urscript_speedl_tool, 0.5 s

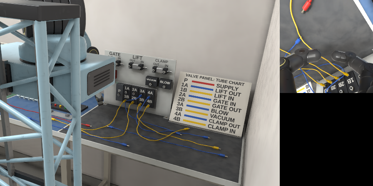R -187 563 1351, 19 97 12, -34 -5 94, 20, tips 0 -23 158, 30 125 157, 0 20 160, -30 124 157. Camera 1528, 2 34 94, 100 -6 0

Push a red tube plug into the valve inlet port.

speedl(in_tool([0.157, -0.064, 0.032, 0.14, -0.13, 0.94]), a=5)
rq_move(222)
set_thumb([0.000, 0.000, 0.000])
set_index([0.000, 0.000, 0.000])
set_middle([0.000, 0.000, 0.000])
set_ring([0.000, 0.000, 0.000])
